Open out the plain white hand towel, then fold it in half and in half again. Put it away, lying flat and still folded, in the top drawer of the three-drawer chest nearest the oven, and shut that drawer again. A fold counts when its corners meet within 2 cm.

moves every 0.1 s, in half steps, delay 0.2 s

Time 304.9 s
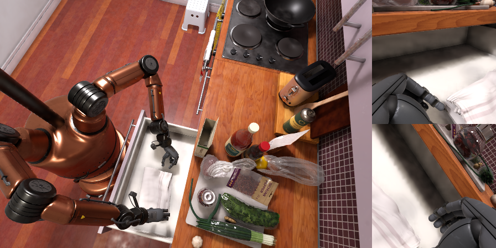C568 R484758242510599500599490498044t513511605i518568605m504568605r489568602e399663254 L493769298475568432405494529019t513491605i514455606m505463563r491466556e464711407

Lt500493500
Lt500494500
Lt500494500
Lt500494500
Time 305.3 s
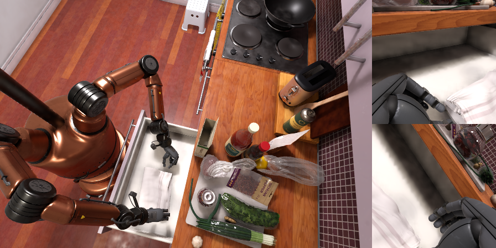C568 R484758242510599500599490498044t513511605i518568605m504568605r489568602e399663254 L493769298475568432405494529010t513483604i514458605m505463563r491466556e464711407

Lt500494500i500498501
Lt500494500
Lt500495500
Lt500495500
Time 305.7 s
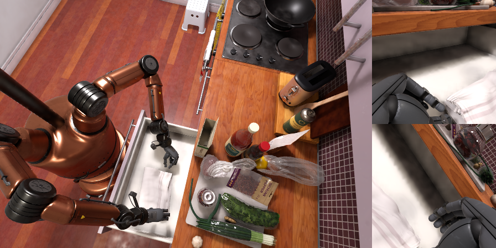C568 R484758242510599500599490498044t513511605i518568605m504568605r489568602e399663254 L493769298475568432405494529003t513475604i514456605m505463563r491466556e464711407

Lt500495500
Lt500495500
L500502498500502502500t500495500
L501506494t500496500
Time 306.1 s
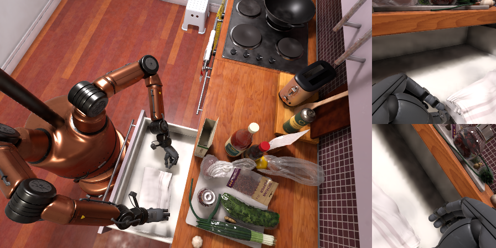C568 R484758242510599500599490498044t513511605i518568605m504568605r489568602e399663254 L493769298475568432405494529000t513469604i514456606m505463563r491466556e464711407

L502510490501504504500t499498499i500504499e510504490
L501512488503506505500t500494498i501509497m500500499r500500499e513504487
L499508485501504504500t501489496i502514495m500500497r500500497e511506486
L499504485t501493497i502509496e504514491
